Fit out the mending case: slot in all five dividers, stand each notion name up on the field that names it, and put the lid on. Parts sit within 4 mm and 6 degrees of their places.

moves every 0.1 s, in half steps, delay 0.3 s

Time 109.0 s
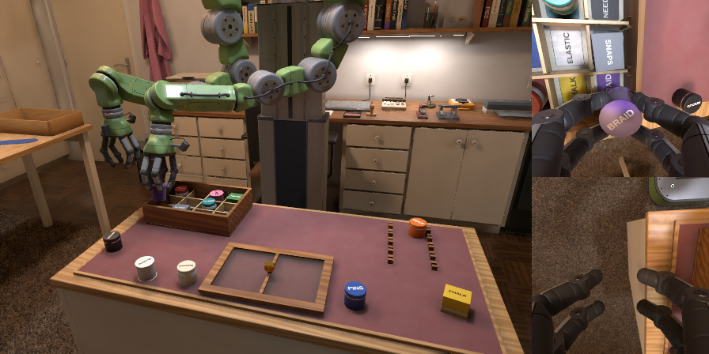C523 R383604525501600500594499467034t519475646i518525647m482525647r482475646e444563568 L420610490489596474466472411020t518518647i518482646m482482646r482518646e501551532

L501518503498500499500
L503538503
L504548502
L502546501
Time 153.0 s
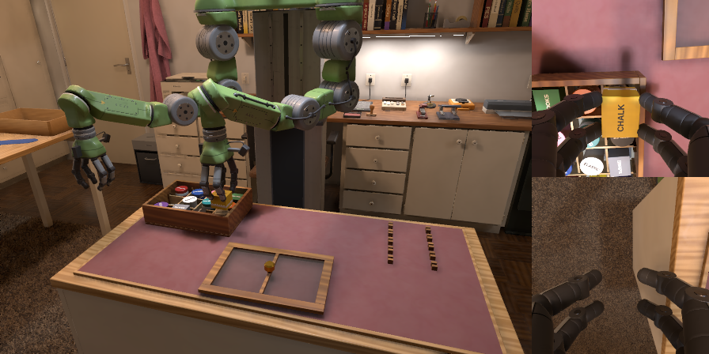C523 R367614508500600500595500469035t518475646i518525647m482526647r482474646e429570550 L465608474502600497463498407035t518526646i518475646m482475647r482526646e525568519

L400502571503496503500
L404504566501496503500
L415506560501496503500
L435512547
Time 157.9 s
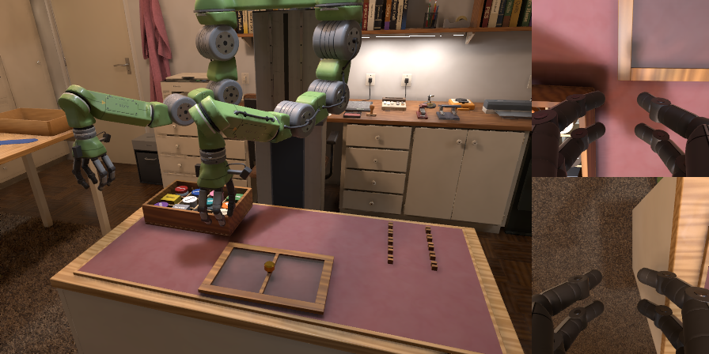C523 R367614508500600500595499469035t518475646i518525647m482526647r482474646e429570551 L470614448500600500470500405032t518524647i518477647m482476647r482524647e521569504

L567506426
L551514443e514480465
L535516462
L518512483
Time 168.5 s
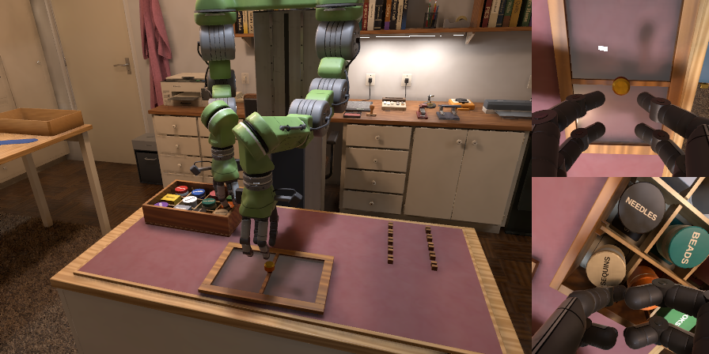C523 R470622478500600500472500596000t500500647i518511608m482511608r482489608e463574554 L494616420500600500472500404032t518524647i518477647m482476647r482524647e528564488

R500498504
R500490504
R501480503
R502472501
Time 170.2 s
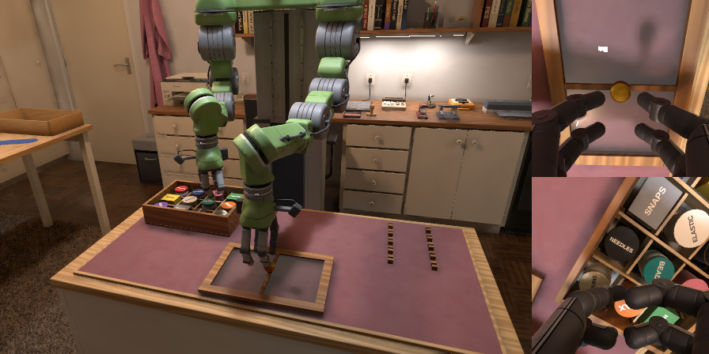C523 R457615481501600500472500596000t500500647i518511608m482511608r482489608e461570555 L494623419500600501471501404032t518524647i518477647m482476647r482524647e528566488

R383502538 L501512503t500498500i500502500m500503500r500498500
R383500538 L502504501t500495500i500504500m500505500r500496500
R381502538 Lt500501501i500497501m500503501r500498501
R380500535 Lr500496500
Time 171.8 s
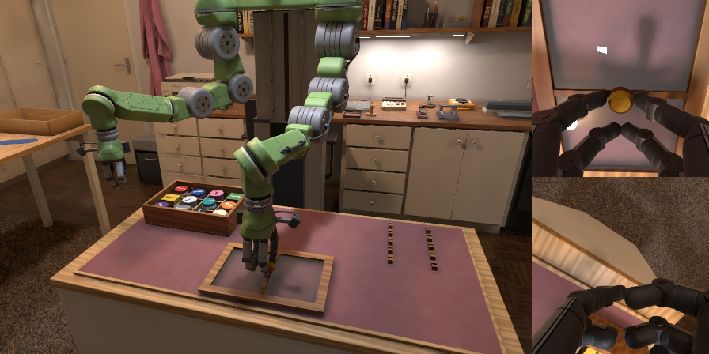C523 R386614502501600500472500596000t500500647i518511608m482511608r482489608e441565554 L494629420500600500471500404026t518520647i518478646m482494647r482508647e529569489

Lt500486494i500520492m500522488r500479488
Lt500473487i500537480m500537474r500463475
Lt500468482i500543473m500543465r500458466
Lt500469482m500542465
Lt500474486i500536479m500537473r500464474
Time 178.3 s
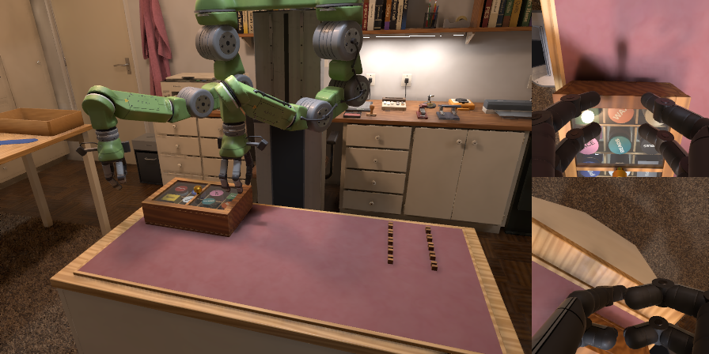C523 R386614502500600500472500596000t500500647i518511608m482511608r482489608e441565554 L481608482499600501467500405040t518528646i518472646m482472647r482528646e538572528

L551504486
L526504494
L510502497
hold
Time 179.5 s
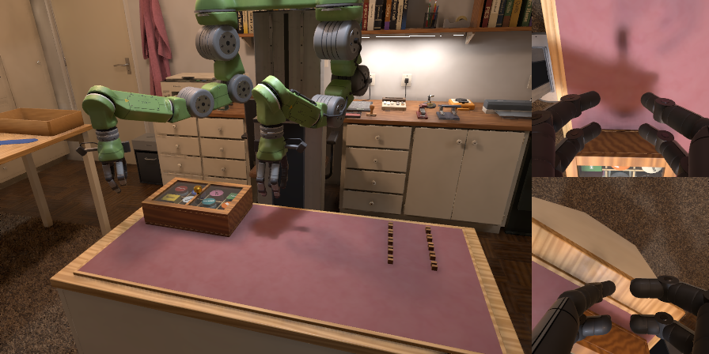C523 R386614502500600500472500596027t505479653i518522631m482521631r482478631e441565554 L503608475500600501467501405040t518528646i518472646m482472647r482528646e548571533

Rt503491496i500509498m500508498r500492498
Rt502495497i500505499
Rm500504499r500496499
hold
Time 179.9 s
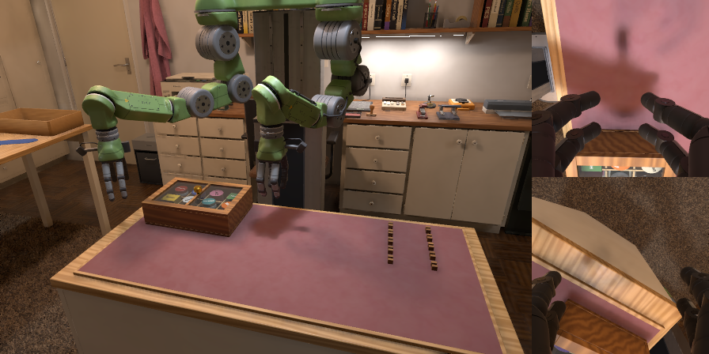C523 R386614502500600500472500596123t517430649i518569648m482570648r482430648e441565554 L503608475500600501467501405040t518528646i518472646m482472647r482528646e548571532

hold
hold
hold
hold
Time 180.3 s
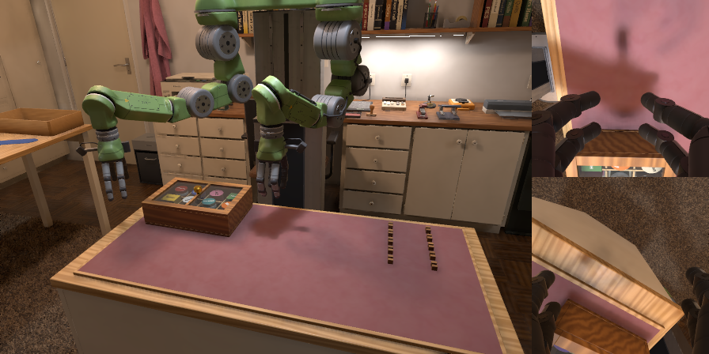C523 R386614502500600500472500596126t519426646i518574647m482574646r482426646e441565554 L503608475500600501467501405040t518528646i518472646m482472647r482528646e548571532

hold
hold
hold
hold
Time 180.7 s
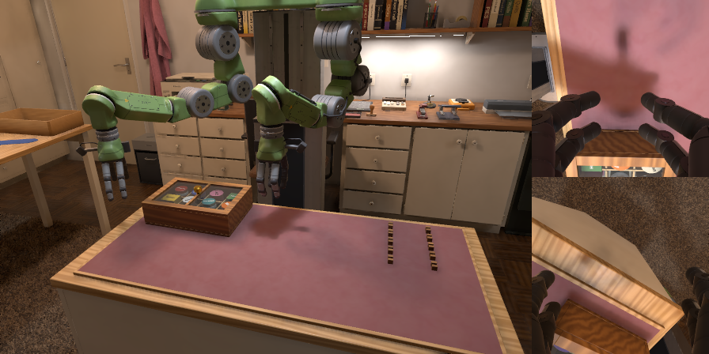C523 R386614502500600500472500596126t519426646i518574647m482574646r482426647e441565554 L503608475500600501467501405040t518528646i518472646m482472647r482528646e548571532

hold
hold
hold
hold
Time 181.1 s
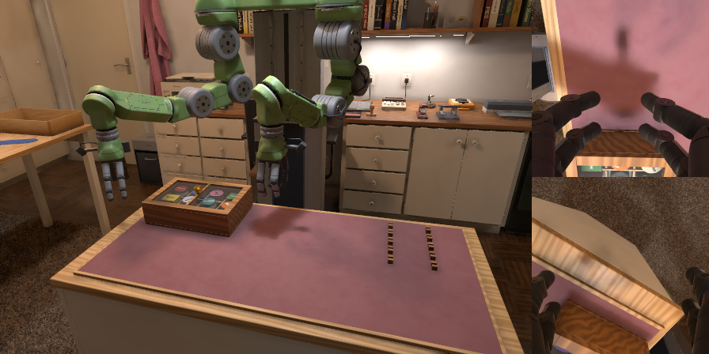C523 R386614502500600500472500596126t519426646i518574647m482574646r482426647e441565554 L503608475500600501467501405040t518528646i518472646m482472647r482528646e548571532

done
